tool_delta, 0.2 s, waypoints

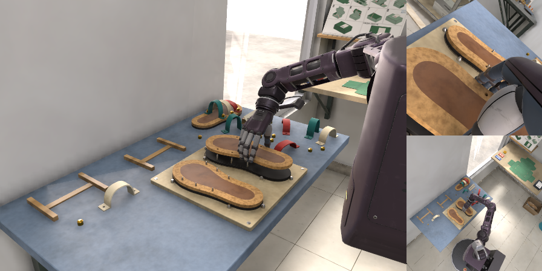R 159 461 841, 1 99 -11, -62 -8 -78, 81, tips 13 -10 103, 17 89 104, 3 87 105, -11 89 102, -23 82 89. Base. Camera 513, 1 44 90, 100 -2 0

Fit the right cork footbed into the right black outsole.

R500502502499497499489t499512503i500493502m500496500r500497501l500501500 B500500500
